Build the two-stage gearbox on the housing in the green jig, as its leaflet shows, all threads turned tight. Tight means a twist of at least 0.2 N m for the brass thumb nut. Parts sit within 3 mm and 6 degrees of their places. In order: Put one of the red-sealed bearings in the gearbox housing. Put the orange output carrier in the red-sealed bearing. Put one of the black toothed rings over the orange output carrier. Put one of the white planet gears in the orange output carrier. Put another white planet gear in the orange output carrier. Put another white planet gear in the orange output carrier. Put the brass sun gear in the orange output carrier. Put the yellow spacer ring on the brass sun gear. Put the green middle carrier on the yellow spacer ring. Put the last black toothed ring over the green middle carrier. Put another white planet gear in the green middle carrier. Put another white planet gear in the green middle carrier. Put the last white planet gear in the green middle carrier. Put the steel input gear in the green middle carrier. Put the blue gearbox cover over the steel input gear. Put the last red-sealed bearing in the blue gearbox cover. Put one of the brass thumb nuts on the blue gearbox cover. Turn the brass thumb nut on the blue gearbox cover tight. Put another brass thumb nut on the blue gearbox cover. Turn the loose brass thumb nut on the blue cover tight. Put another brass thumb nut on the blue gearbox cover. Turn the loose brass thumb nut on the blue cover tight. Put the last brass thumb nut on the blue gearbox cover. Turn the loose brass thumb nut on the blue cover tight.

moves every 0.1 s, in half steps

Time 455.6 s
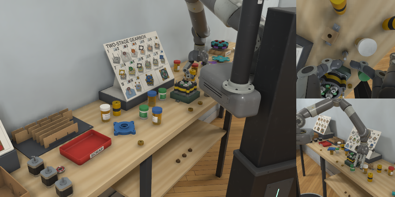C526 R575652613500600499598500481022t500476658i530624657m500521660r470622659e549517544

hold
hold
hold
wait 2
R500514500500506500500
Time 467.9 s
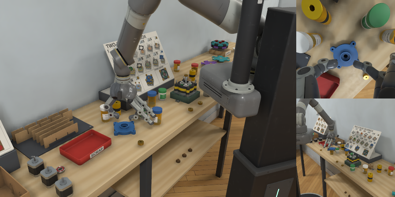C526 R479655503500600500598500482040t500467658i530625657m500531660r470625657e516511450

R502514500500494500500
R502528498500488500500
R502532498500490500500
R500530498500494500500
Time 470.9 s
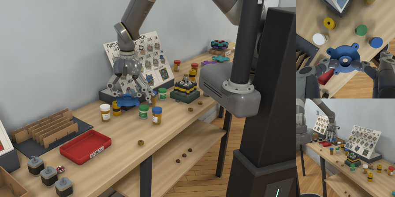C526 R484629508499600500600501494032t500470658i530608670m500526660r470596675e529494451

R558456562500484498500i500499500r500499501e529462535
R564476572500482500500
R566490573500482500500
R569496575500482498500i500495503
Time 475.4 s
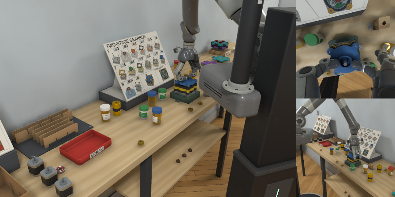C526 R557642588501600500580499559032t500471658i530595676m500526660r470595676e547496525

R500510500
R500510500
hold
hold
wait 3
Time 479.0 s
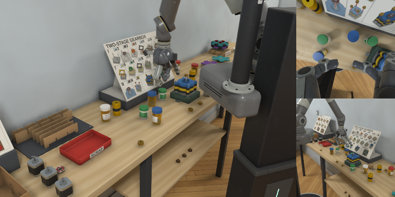C526 R520631544501600501542499591038t500468658i530621660m500529660r470624657e544481493

R419500405498470500500
R420500407500468500500e484500444
R420500407500468500500e484504444
R420500407498470500500e485506450
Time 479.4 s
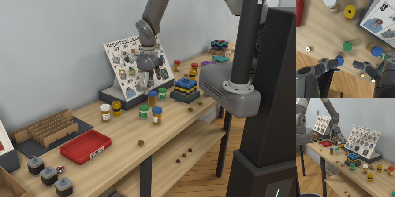C526 R502631523501600501519499598038t500468658i530621660m500529660r470624657e540482480

R422500407498470500500e485508454
R422500407498470502500e484510456
R422500407498470502500
R420500407498468500500
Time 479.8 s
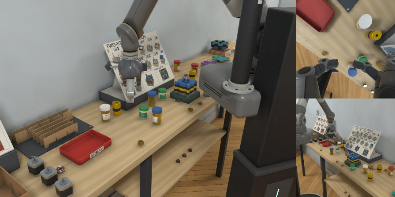C526 R484631502501600501495499600038t500468658i530621660m500529660r470624657e537484470

R420500407498468500500
R419500405498470502500
R422500407500470502500
R422498407500468500500
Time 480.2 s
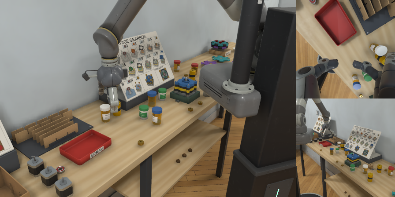C526 R469631484501600501474500597038t500468658i530621660m500529660r470624657e532489461

R420498407498470500500
R420500407498470502500
R422500407500468502500
R422500407500468502500
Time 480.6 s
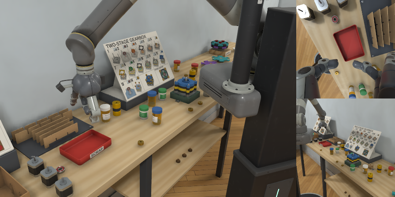C526 R449631460501600501449500586038t500468658i530621660m500529660r470624657e525497453

R420504407498470502500
R420510409498470500500e463564466
R427530416498472500500
R437560422498476502500
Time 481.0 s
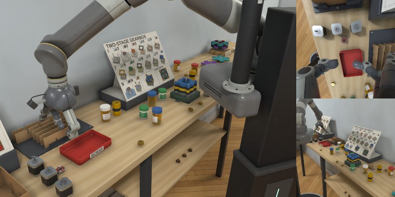C526 R432636440501600500431501573038t500468658i530621660m500529660r470624657e517512446

R453584446498482502500
R474594472498490502500
R490586490
R498566498499500504500
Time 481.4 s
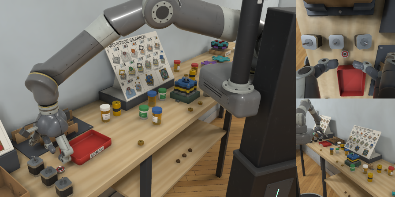C526 R427655434501600500426501568038t500468658i530621660m500529660r470624657e509531443

R498540502
R501516504
hold
hold
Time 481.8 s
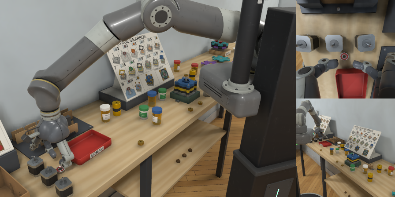C526 R427658434500600500426500568038t500468658i530621660m500529660r470624657e508534443

hold
R500500500
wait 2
Rt500501500i500503497m500498500
Rt500504499i500501499m500494498r500497503
Rt500502500i500503497m500498499r500500501
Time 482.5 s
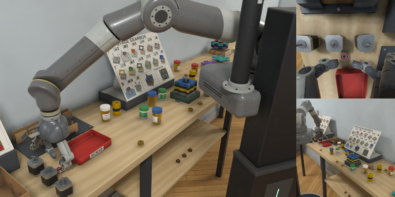C526 R427658434500600500426500568033t500470657i530620661m500526659r470623658e508533443

Rt500504499i500502498m500495498r500496503
Rt500500501i500503497m500502501r500501499
Rr500503497
Ri500503497r500503497
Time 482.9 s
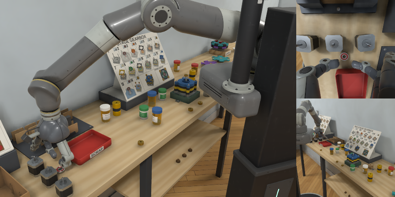C526 R427658434500600500426500568033t500471658i530618663m500527660r470621660e508533443

R502506500t500499500i500506494r500505496
R502520498
R504530497r500503497
R504532497r500504497
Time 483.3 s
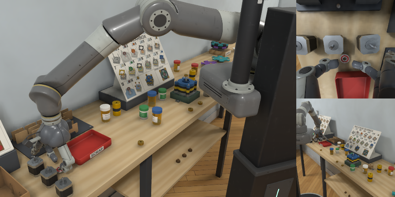C526 R427663434500600500426500568034t500470658i530619662m500527660r470621660e508536443

R502526500500500500500
R502520500r500503497
R500512500
hold
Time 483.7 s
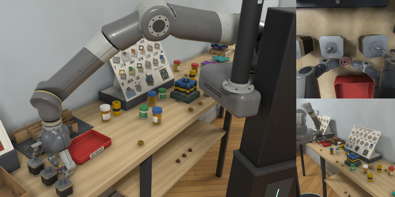C526 R427667434500600500426500568034t500470658i530619662m500527660r470625657e507540443

hold
hold
Rt500505500m500495500
hold
hold
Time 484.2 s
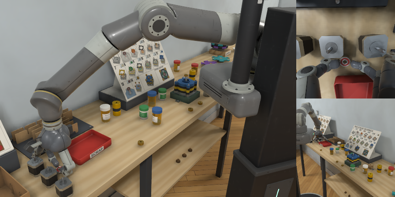C526 R427667434500600500426500568028t500473658i530619662m500524660r470625657e507540443

Rt500503500m500495500
Rt500503500
Rt500503500m500495500
Rt500500499i500505495m500498499r500499501
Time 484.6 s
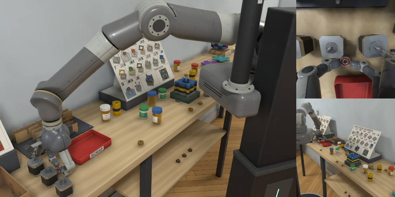C526 R427667434500600500426500568023t500475659i530619662m500521661r470625657e507539443

Rt500501498i500502498m500495497r500493506
R500500500t500502498i500497502
R500494500t500504498i500494504m500494497r500492506
R502490500i500495504m500494498r500492506
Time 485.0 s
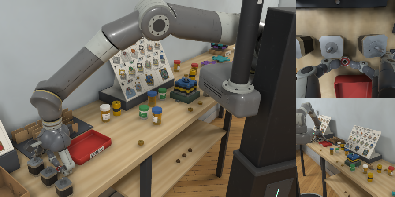C526 R427666434500600500426500568023t500474658i530610669m500521660r470616664e507539443

R502488500i500498501r500492506
R500490500r500492505
Ri500499500r500492505
Ri500495503r500492505
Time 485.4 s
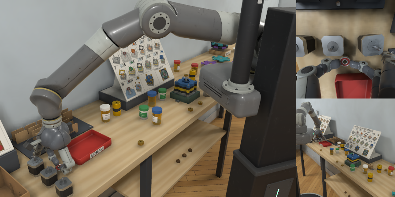C526 R427665434500600500426500568023t500474658i530608670m500521660r470606670e507538443

Ri500493504r500492505
Ri500493504r500492504
R500486500
R502464502i500496502r500496502
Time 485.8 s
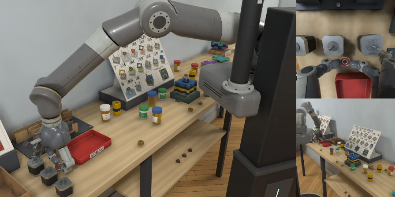C526 R427663434500600500426500568023t500474658i530601674m500521660r470598675e508537443

R507440507r500497501
R515422516
R526420530i500497501
R539430546
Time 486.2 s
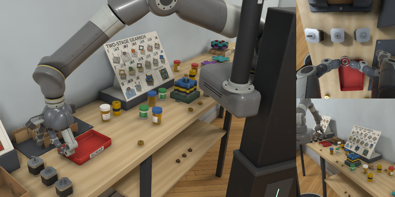C526 R430649437499600500426500568023t500474658i530598675m500521660r470595676e512523445

R550446560
R557466569i500498501
R563482574
R565492575
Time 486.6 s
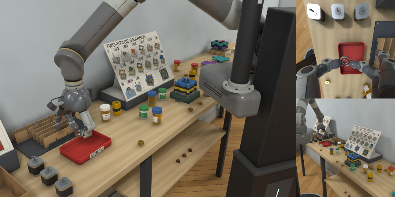C526 R444640454499600500426500568023t500474658i530595676m500521660r470595676e518507452

R565494575
R565496575e524462530
R563496576
R563496576
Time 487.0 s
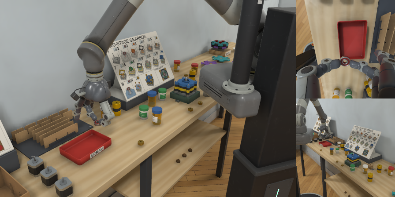C526 R458639471499600500426500567023t500474658i530595677m500521660r470595676e524498460

R565496575
R565496575
R565496575
R563496576
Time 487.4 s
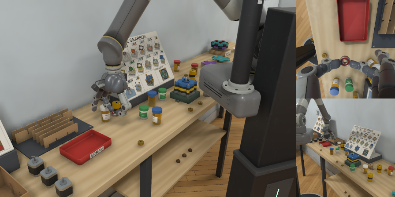C526 R473639488499600500426500567023t500474658i530595677m500521660r470595676e529491470

R563496576
R565498575
R565496575
R563496574
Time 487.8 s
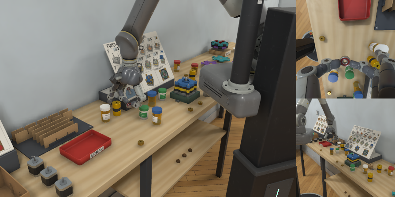C526 R487638505499600500426500567023t500474658i530595677m500521660r470595676e535486481

R564496573
R565496575
R565496575
R563498576502502498500
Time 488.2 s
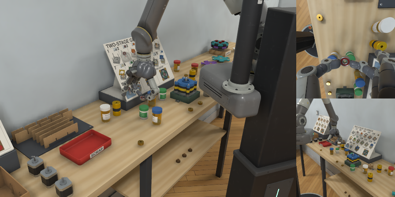C526 R501637521500600500426500568023t500474658i530595677m500521660r470595676e541483491

R563496576
R565496575
R565496575
R563496576
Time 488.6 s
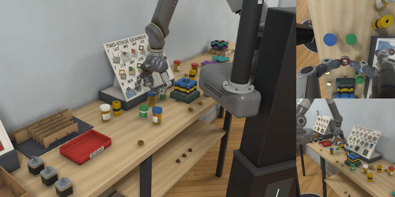C526 R515636538500600500427500568023t500474658i530595677m500521660r470595676e548481501

R563496576
R564496573e527500538
R564496573e527502538
R563498576e530504539
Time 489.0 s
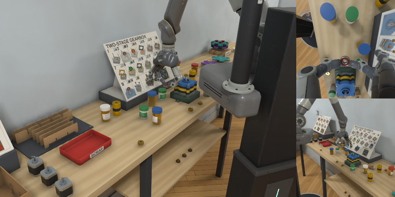C526 R529636555500600500427500568023t500474658i530595677m500521660r470595676e555481511

R563498576e532506541
R565496575e532506539
R565496575e530508539
R564496573e530510539
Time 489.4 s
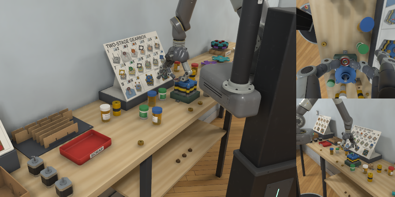C526 R543635572500600500427500568023t500474658i530595677m500521660r470595676e562483520

R560496572e531512537
R557496569e529512533
R549498556e522512529
R536498542502500500500e516508519
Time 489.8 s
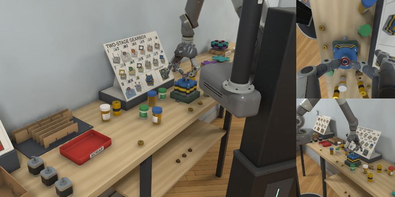C526 R554634585500600500427500568023t500474658i530595677m500521660r470595676e568486528

R523498526e510506512
Re503502504
hold
hold
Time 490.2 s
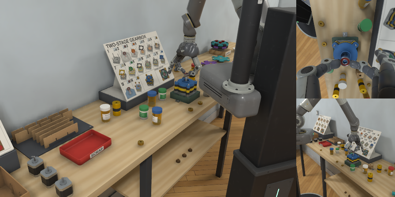C526 R556634588500600500427500568023t500474658i530595677m500521660r470595676e570486529

R500500500
hold
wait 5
R500504500
R498510500498500500500
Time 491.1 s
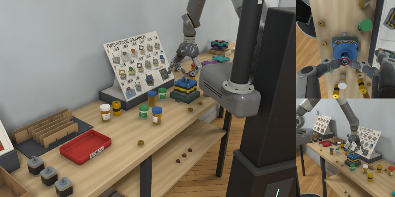C526 R556635588500600501427500568023t500474658i530595677m500521660r470595676e569486529

R498512500
R498510500
R500510500500500502500
R500510500
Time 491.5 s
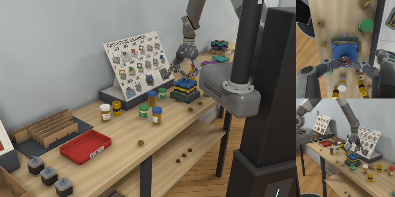C526 R556637588500600500427500568023t500474658i530595677m500521660r470595676e569488531

R500510500m500493497
R500510500
R500510500
R500510500
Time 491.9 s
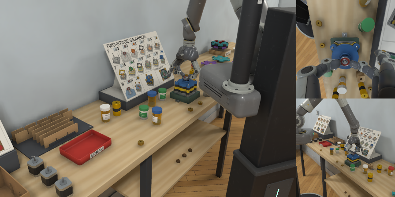C526 R556640588500600500427500568023t500474658i530595677m500521660r470595676e569489533

R500512500
R500512500
R500510500
R500508500
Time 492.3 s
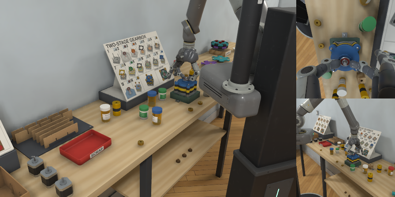C526 R556642588499600500427500568023t500474658i530595677m500520660r470595676e569491534

R500506500
hold
hold
hold
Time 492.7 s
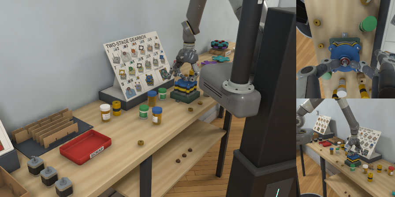C526 R556643588499600500427500568023t500474658i530595677m500520660r470595676e569491535

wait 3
Rt500502499m500497498
Rt500499500m500499500
Rt500498500m500502500
Rt500497500m500503500
Ri500507497m500505500r500507497
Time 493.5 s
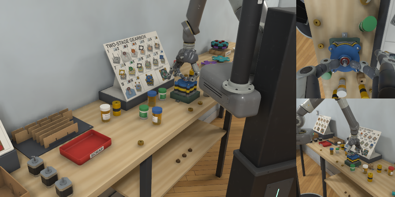C526 R556643588499600500427500568027t500472658i530595676m500522660r470595676e569491535

Rt500499500i500517491r500518490
Ri500517490r500520488
Ri500515490r500518488
Ri500513491r500513491
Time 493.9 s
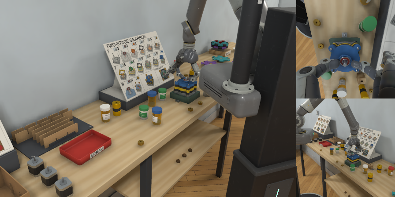C526 R556643588499600500427500568030t500472658i530615665m500525660r470617663e569491535

Ri500511491r500509493
Ri500507494
Ri500504496
Rr500501499
R504490499500498500500t500502499i500503497m500498499
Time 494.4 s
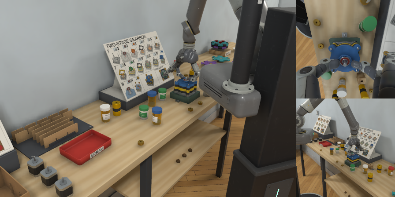C526 R556643588499600500427500568030t500472658i530621660m500525660r470624658e569491535

R511472502500494500500t500504499i500501499m500495498r500497503
R528464509498480502500t500501499i500504496m500498499r500500499
R554472514497460507500t500502499i500502498m500496499r500497502
R570486515498446509500t500500501i500503497m500502501r500502498
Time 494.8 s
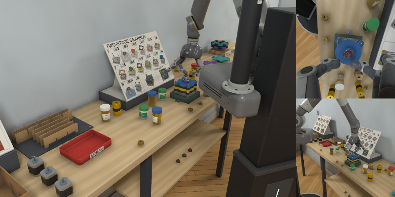C526 R562637590497600499416498555025t500474657i530619662m500522659r470622659e577488534

R569496501498438511500t500500501
R554498484498436511500i500503497
R540498466500436512500i500503497
R527500448502434512500i500503497
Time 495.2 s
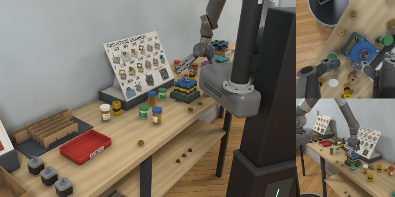C526 R575636587491599495401491509027t500474658i530617664m500524660r470624657e595486535

R513502428502434512500
R497516419502440512500i500505495
R487544419504450511500i500506495
R486568437502464510500
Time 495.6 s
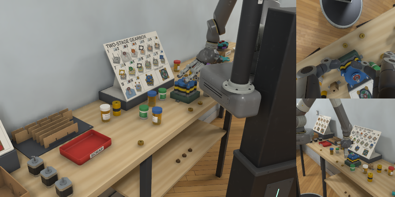C526 R575640570485599492409483463027t500474658i530616665m500524660r470624657e605485534

R492580467501482506500
R495574487500494502500i500505496
R497556494500498500500i500505496
R502534498i500505496
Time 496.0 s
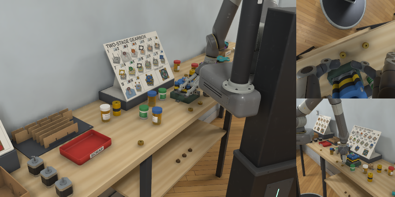C526 R574656565483598491413481455027t500474658i530620661m500524660r470624657e606495544

R502514500i500504496
Ri500503497
hold
hold
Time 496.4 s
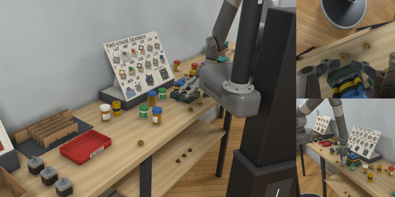C526 R574658565483598491413481455027t500474658i530624657m500524660r470624657e606497545

hold
hold
hold
R500512500
R500526500
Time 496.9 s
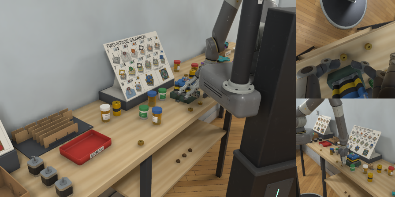C526 R574660565483598491413481455027t500474658i530625657m500524660r470624657e606497546

R500532502
R500530500
R500524500
R500516500
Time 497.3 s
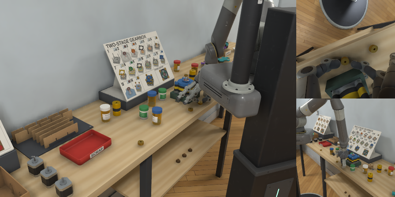C526 R574666565483598491413481455027t500474658i530625657m500524660r470624657e605503550

R500508500
hold
hold
hold
Rt500504500m500496500
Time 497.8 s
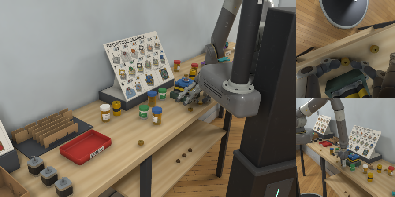C526 R574666565483598491413481455027t500474658i530625657m500524660r470624657e605504551

Rt500505500
Rm500495500
Rt500504500m500495500
Rt500503500m500495500
